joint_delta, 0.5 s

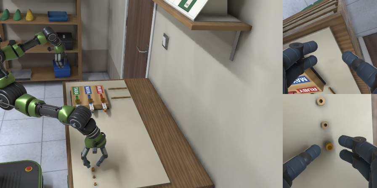R joints 36 17 79 13 -62 143, 533 -548 67, -9 -15 -99, -99 9 7, 25, tips 0 -22 146, 12 21 147, -12 21 147. L joints 17 -11 124 -16 -79 -134, 436 329 140, 16 -18 -97, 50 86 -8, 35, tips 0 26 146, 12 -26 147, -12 -25 146. Torso joints 759. Base. Camera 418 -1424 957, 28 82 -51, 96 -27 10

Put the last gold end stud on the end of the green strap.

R498500444506554487500t500500500i500500500m500500500 L500500500500500500501t500500500i500500500m500500500 B500500500
